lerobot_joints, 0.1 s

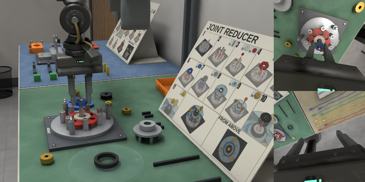R joints 143 33 -131 90 -84 42 134, 516 -350 370, 0 0 -100, 0 -100 0, 110. L joints 104 22 -114 116 -68 4 103, 459 157 86, 0 0 -100, -98 -18 0, 28. Torso joints 747. Base. Camera 481 -652 398, 14 93 -34, 99 -15 1
{"right_j1.pos": 142.8, "right_j2.pos": 32.5, "right_j3.pos": -131.3, "right_j4.pos": 90.3, "right_j5.pos": -83.8, "right_j6.pos": 42.2, "right_j7.pos": 133.8, "right_grip.pos": 100, "left_j1.pos": 104.0, "left_j2.pos": 21.7, "left_j3.pos": -113.8, "left_j4.pos": 115.9, "left_j5.pos": -67.8, "left_j6.pos": 3.6, "left_j7.pos": 102.7, "left_grip.pos": 26, "t1.pos": 746.5, "forward.pos": 0.0, "left.pos": 0.0, "turn_left.pos": 0.0}

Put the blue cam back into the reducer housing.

{"right_j1.pos": 142.8, "right_j2.pos": 32.5, "right_j3.pos": -131.3, "right_j4.pos": 90.3, "right_j5.pos": -83.8, "right_j6.pos": 42.2, "right_j7.pos": 133.8, "right_grip.pos": 100, "left_j1.pos": 101.6, "left_j2.pos": 21.4, "left_j3.pos": -114.7, "left_j4.pos": 114.9, "left_j5.pos": -67.1, "left_j6.pos": 1.2, "left_j7.pos": 101.9, "left_grip.pos": 0, "t1.pos": 746.5, "forward.pos": -0.1, "left.pos": 0.0, "turn_left.pos": 0.0}
